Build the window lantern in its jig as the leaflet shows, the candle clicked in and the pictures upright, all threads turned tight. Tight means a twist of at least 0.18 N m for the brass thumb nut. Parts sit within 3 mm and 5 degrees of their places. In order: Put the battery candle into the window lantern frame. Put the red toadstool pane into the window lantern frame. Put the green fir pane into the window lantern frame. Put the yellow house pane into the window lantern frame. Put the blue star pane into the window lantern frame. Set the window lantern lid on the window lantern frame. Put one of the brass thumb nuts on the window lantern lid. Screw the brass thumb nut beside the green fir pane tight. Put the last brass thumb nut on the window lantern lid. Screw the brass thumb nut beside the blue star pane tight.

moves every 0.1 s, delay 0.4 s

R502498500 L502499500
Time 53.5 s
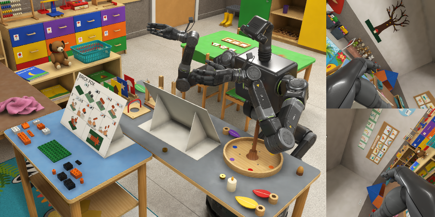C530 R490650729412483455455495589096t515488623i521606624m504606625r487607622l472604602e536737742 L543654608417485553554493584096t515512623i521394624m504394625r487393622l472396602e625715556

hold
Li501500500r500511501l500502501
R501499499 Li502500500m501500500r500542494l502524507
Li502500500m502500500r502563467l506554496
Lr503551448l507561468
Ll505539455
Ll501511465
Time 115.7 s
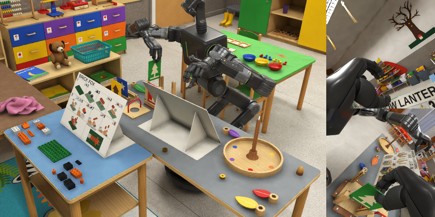C530 R492702738499599489569493428000t515540624i524554625m507554624r490542556l478542551e453687826 L532683627458564436535577554046t515484624i524423625m506423625r490459566l478461560e633702661

R499511500501500499500
R499520500501500499500
R499528500500500499500
R500535501
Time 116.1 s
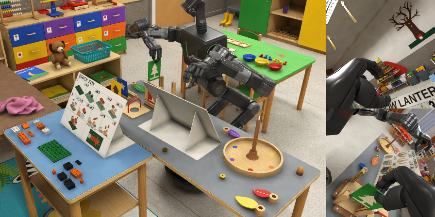C530 R492702738499599489569493428000t515540624i524554625m507554624r490542556l478542551e453688826 L532683627458564436535577554046t515484624i524423625m506423625r490459566l478461560e633702661

R500538501e501519507
R500537501500500500500e501517507
R500536501
R500527501
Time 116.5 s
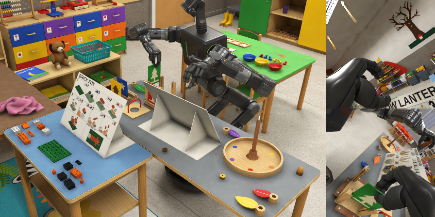C530 R491713738501600490569492428000t515540624i524554625m507554624r490542556l478542551e453695828 L532683627458564436535577554046t515484624i524423625m506423625r490459566l478461560e633702661

R501518501
R501510501
R500505501
hold
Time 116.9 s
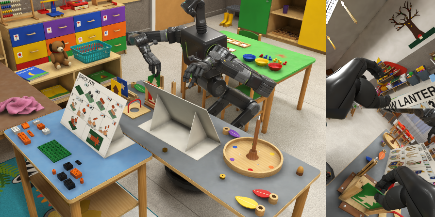C530 R491728738502600491569492428000t515540624i524554625m507554625r490542556l478542551e453702830 L532683627458564436535577554046t515484624i524423625m506423625r490459566l478461560e633702661

hold
Rt501507498i499497499m499496498r500501500
R500499502t500502499i500499499m500499499
Rt500499500i500501500m500501500r500499500
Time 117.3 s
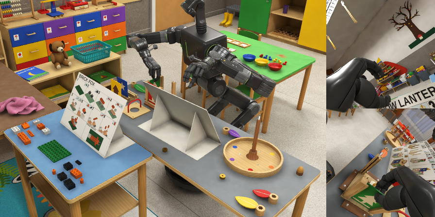C530 R491732738502600490569492428000t515540624i524554625m507553624r490542556l478542551e454704831 L532683627458564436535577554046t515484624i524423625m506423625r490459566l478461560e633702661

R501499501t500499500i500501500m500501500r500499500
Rt500498500i500502500m500502500
R501498501t500498500i500503500m500502500
R500495501t500494500i500506500m500506500r500500501l500499501
R500490501t500494500i500506500m500507500r500498503
R500482501m500506501r500499506l501498505
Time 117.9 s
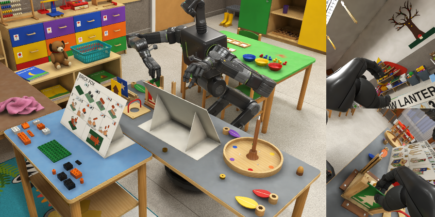C530 R491732738501600490569492428002t515538624i524555625m507555625r490542556l478542551e454704831 L532683627458564436535577554046t515484624i524423625m506423625r490459566l478461560e633702661

R500477501i500503501l500499503
R500480501t500498501r500500503l501499506
R501487502r500500502
R500493501r500500502l501499504
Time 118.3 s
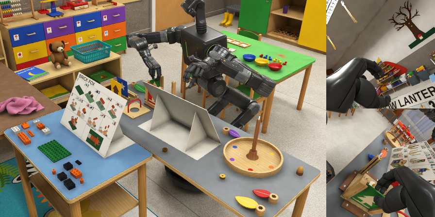C530 R491730738501600491569492428014t515533624i524561625m507561624r490541558l478541552e453702830 L532683627458564436535577554046t515484624i524423625m506423625r490459566l478461560e633702661

R500497501r500500502
Rr500500502
Rr500500502
R500499502500501500500
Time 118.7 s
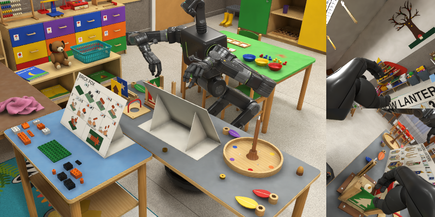C530 R491723738501600490569492428018t515530625i524564626m507563625r490540563l479540558e453699829 L532683627458564436535577554046t515484624i524423625m506423625r490459566l478461560e633702661

R497496501500503500500
R493491500500507500500m500501500
R487483498500513500500
R481476497501519500500t500499500i500501500e499479507
R475470496501525499500e500473507
